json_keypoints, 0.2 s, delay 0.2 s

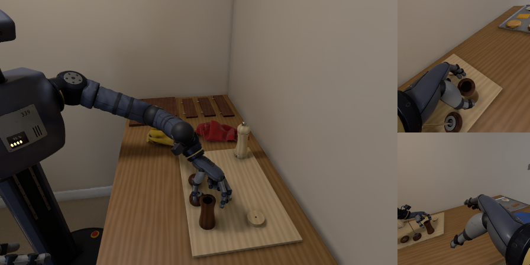R 573 -229 1171, 20 81 -56, 93 2 36, 96, tips 15 -12 123, 21 106 124, 4 106 125, -13 107 122, -28 104 102. L 687 184 972, 10 -36 -93, -96 -28 0, 68, tips 15 -5 125, 24 -88 126, 6 -88 125, -10 -40 66, -21 -39 60. Base. Camera 929 -285 1537, -43 74 -52, 86 50 -1
{"right": {"points": [548.8, -325.4, 1237.6, 518.8, -229.6, 1150.0, 626.9, -227.6, 1191.9], "thumb": [14.9, -12.0, 123.1], "index": [21.1, 105.6, 124.2], "middle": [3.9, 106.3, 125.3], "ring": [-12.5, 106.7, 121.6], "little": [-28.1, 104.4, 102.2]}, "left": {"points": [675.0, 226.5, 1083.6, 644.9, 171.6, 972.1, 729.5, 195.9, 972.1], "thumb": [15.1, -5.3, 124.5], "index": [23.7, -88.2, 125.5], "middle": [5.9, -88.4, 125.1], "ring": [-9.8, -40.0, 66.5], "little": [-21.0, -39.4, 59.6]}, "base": [0.0, 0.0, 0.000]}

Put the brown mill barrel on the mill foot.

{"right": {"points": [548.5, -325.4, 1237.8, 518.6, -229.6, 1150.1, 626.7, -227.6, 1192.1]}, "left": {"points": [675.7, 223.8, 1077.5, 646.4, 169.1, 966.0, 729.8, 193.2, 966.1], "thumb": [15.2, -7.1, 124.5], "index": [23.7, -86.1, 125.5], "middle": [5.9, -86.0, 125.1], "ring": [-10.6, -40.1, 66.2], "little": [-21.5, -39.5, 59.3]}, "base": [0.2, 0.0, 0.000]}
